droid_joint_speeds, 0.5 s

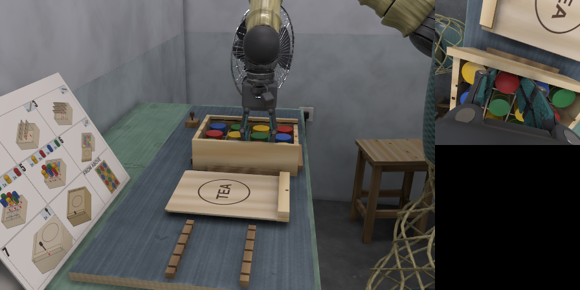R joints 126 32 47 121 -72 -57 1, 610 -92 92, 0 0 -100, 95 -31 0, 50. Torso joints 597. Base. Camera 857 827 469, -14 -91 -38, -99 16 -1

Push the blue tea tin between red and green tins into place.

[0.06, 0.04, 0.04, -0.08, 0.12, -0.09, -0.13, 0.47, -0.001, 0.000, 0.000, 0.000]
